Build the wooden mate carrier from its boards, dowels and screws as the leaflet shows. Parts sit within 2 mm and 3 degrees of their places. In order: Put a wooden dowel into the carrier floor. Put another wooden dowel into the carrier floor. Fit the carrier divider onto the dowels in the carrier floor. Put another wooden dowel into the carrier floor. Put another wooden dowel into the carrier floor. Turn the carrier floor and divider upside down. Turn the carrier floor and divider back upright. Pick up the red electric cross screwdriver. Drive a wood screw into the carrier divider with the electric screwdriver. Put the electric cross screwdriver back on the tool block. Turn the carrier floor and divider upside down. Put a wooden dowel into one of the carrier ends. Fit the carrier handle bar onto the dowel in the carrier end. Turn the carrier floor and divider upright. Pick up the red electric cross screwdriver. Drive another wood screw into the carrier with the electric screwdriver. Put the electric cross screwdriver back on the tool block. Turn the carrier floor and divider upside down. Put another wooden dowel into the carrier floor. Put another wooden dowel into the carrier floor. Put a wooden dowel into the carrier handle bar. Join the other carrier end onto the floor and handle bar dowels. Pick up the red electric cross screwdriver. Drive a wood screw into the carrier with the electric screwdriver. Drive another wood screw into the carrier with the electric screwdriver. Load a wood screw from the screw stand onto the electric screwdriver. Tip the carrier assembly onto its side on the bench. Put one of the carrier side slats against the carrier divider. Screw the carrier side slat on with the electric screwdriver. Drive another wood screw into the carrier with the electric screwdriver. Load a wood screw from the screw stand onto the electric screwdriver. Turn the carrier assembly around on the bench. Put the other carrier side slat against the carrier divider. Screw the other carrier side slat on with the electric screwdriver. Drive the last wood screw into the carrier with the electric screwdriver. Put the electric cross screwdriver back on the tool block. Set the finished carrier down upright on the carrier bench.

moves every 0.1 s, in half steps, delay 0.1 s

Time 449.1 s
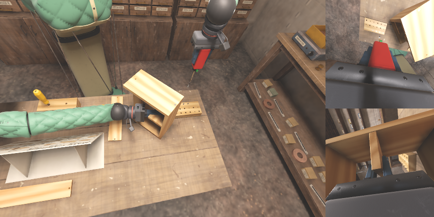C559 R521680347600500500500600500015e356633307 L548613379501600500402501482042e593567497

L380424494
L379426492
L377434490
L373438489e490478392
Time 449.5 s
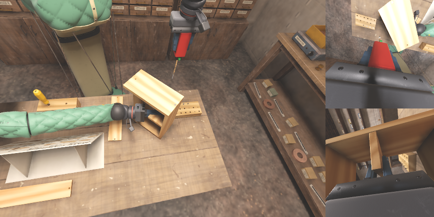C559 R521680347600500500500600500015e356633306 L524599378500600500402500482042e593563481

L369446489e485476385
L369454489e481476386
L379466488e475478388
L393476490
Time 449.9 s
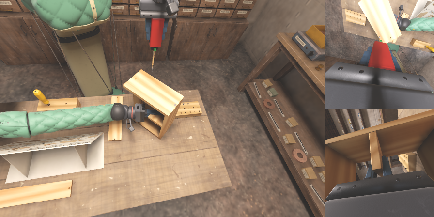C559 R521680347600500500500600500015e356633307 L499591375501600500402501482042e590557458

L416492492
L441506495
L467518497
L488522500
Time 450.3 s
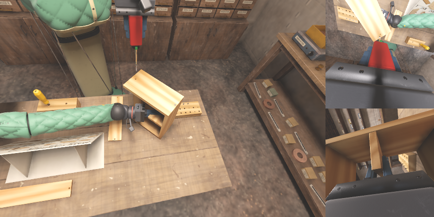C559 R521680347600500500500600500015e356633306 L486592373500600500402500482042e586557446

L499514504
L499502504
hold
L496496501
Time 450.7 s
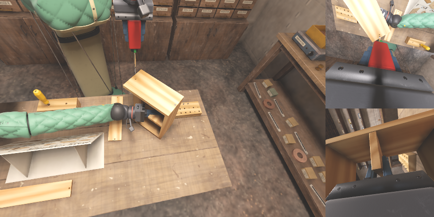C559 R521680347600500500500600500015e356633306 L486595374500600500402500482042e586558446

hold
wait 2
L498496502
hold
hold
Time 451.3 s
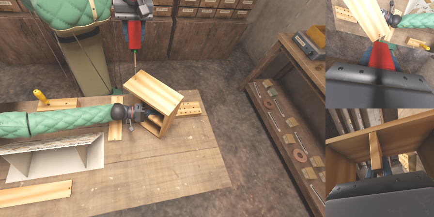C559 R521680347600500500500600500015e356633306 L486595374500600500402500482042e586558446

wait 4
L496508503
L498520502
L498528502
L498526502
